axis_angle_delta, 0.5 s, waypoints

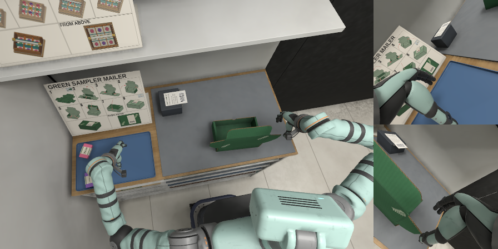R 411 -220 247, -14 1 -99, 99 -2 -14, 55, tips 13 6 105, 18 73 105, 3 73 105. L 448 466 112, 0 1 -100, -96 28 0, 81, tips 13 11 103, 18 -89 104, 3 -90 105. Base. Camera 164 220 1060, 37 -7 -93, -18 -98 0

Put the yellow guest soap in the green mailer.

right position: 0.0 0.0 -0.1; gripper: 5.5; thumb: 0.0 0.0 0.0; index: 0.0 0.0 0.0; middle: 0.0 0.0 0.0
left position: -0.6 11.8 -3.7; rotation: -0.10 0.02 1.00 7.8; thumb: -0.1 0.1 -0.1; index: 0.0 0.0 0.0; middle: 0.0 0.0 0.0
base: 0.0 0.0 0.0
